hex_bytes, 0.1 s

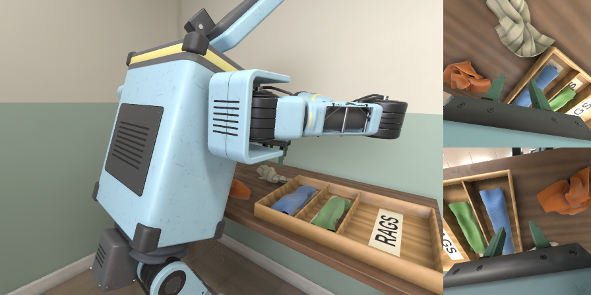R 199 235 785, 2 100 3, -81 0 59, 50. L 263 237 950, -1 100 0, 94 0 -34, 50. Base. Camera 1246, 0 22 97, 100 -2 0

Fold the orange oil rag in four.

8008008008008008008BB8008008008008008008BA7D58CD820
